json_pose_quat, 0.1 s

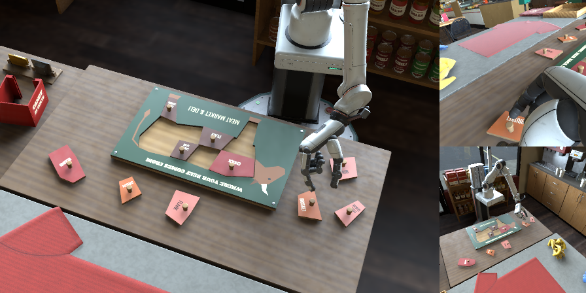R 695 83 79, 67 23 -70, 31 -95 -1, 27, tips 21 33 177, 21 101 178, 9 62 105, -14 57 94, -31 56 84. Base. Camera 1728 -87 1487, -62 -9 -78, -15 99 1
{"arm": {"position": [0.695, 0.083, 0.079], "rotation": [0.064, -0.911, -0.146, -0.380], "gripper": 0.027, "thumb": [0.021, 0.033, 0.177], "index": [0.021, 0.101, 0.178], "middle": [0.009, 0.062, 0.105], "ring": [-0.014, 0.057, 0.094], "little": [-0.031, 0.056, 0.084]}, "base": [0.000, 0.000, 0.000]}

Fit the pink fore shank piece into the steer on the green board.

{"arm": {"position": [0.703, 0.113, 0.078], "rotation": [0.096, -0.896, -0.217, -0.377], "gripper": 0.028, "index": [0.021, 0.100, 0.178]}}
